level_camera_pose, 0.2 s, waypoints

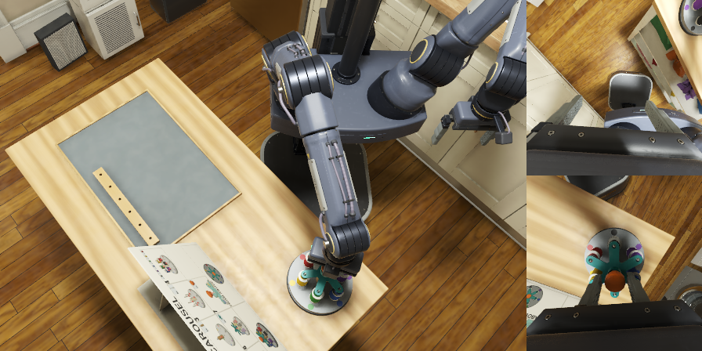R 203 1043 284, 0 100 0, 95 0 -32, 43. L 514 891 560, 0 100 0, -100 0 -1, 110. Base. Camera 1185, 4 89 45, 100 -5 0
R551761321500600500595500468043 L628723390500600500400500499110 B500500500

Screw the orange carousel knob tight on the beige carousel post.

hold
